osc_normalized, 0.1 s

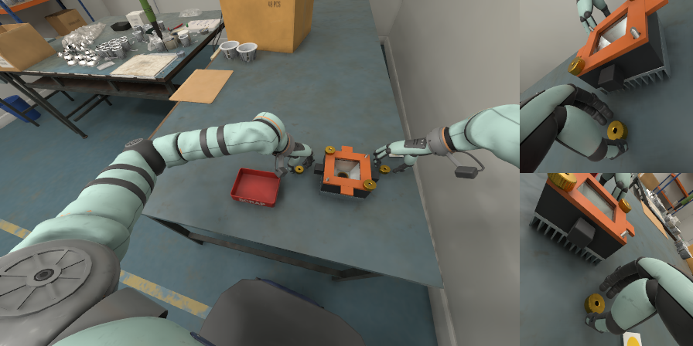R 607 -160 22, 0 0 -100, 23 97 0, 33, tips 13 17 104, 18 63 105, 3 63 105. L 532 77 21, 0 0 -100, -71 70 0, 33, tips 13 -17 104, 18 -63 105, 3 -62 105. Base. Camera 216 32 464, 49 29 -83, 36 -92 -11

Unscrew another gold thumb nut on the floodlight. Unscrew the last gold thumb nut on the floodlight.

[-0.027, 0.018, 0.115, -0.013, -0.004, -0.142, 0.07, 0.000, 0.000, 0.000, 0.000, 0.000, 0.000, 0.000, 0.000, 0.000, 0.004, -0.005, 0.068, -0.001, -0.001, -0.144, 0.09, -0.007, 0.007, 0.000, 0.000, 0.000, 0.000, 0.000, 0.000, 0.000, 0.000, 0.000, 0.000]
